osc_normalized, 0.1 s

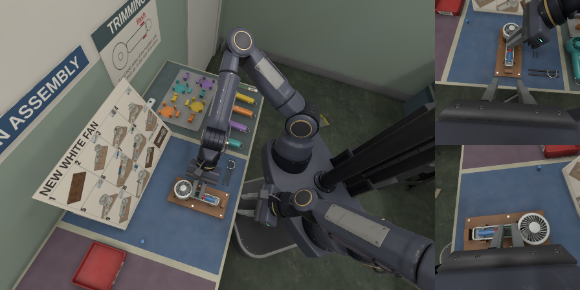R 470 -79 53, 31 48 -82, 84 -55 0, 16. L 338 11 120, 49 -31 -82, -54 -84 0, 40. Base. Camera 537 106 773, -23 -44 -87, -96 27 12

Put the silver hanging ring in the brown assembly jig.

[-0.002, -0.002, 0.038, 0.001, 0.001, -0.006, 0.71, 0.000, 0.000, 0.000, 0.000, 0.000, 0.000, 0.27, 0.000, 0.000, 0.000]
